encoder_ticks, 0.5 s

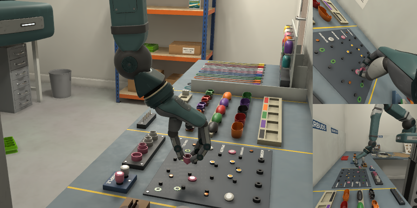R joints -29 58 118 -33 0, 479 246 862, 1 0 -100, 88 48 1, 11, tips 16 34 125, 21 58 125, 4 60 126. Torso joints 792. Camera 861 -394 1227, -56 77 -32, 81 59 1
1722,2713,3386,1667,2045,11,16,34,125,21,58,125,4,60,126,792

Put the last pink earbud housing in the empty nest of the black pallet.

1638,2708,3565,1496,2045,0,16,45,121,21,53,123,4,54,123,792
